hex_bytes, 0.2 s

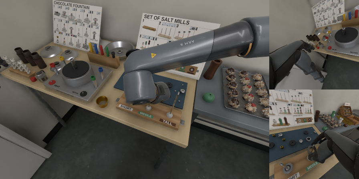R 69 408 324, -18 92 36, 94 5 35, 19, tips 17 21 124, 25 67 125, 6 44 67, -13 41 59. L -452 283 315, -1 100 1, 48 1 -88, 96, tips 17 13 122, 29 -106 123, 6 -107 125, -18 -107 121. Base. Head 0 49. Camera 1391, 0 75 66, 100 0 0

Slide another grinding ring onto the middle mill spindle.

7338149C5800800800F5D7FE80E7FF8017DF7FB800800800800800800800800800800800800000800800800800800800800800800800800800800800800800800
